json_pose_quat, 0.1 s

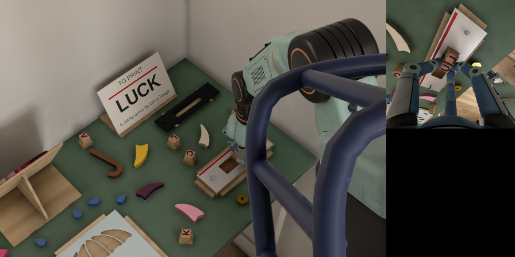R 433 -139 47, 1 1 -100, -100 -7 -1, 12, tips 0 -26 147, 6 5 146, -7 4 146. Camera -45 441 1152, 45 -39 -80, -65 -76 1
{"arm": {"position": [0.433, -0.139, 0.047], "rotation": [0.004, -0.733, 0.680, 0.000], "gripper": 0.012, "thumb": [0.000, -0.026, 0.147], "index": [0.006, 0.005, 0.146], "middle": [-0.007, 0.004, 0.146]}}

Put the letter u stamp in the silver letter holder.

{"arm": {"position": [0.432, -0.140, 0.045], "gripper": 0.000, "thumb": [0.000, -0.010, 0.140], "index": [-0.004, -0.006, 0.138], "middle": [0.003, -0.007, 0.138]}}
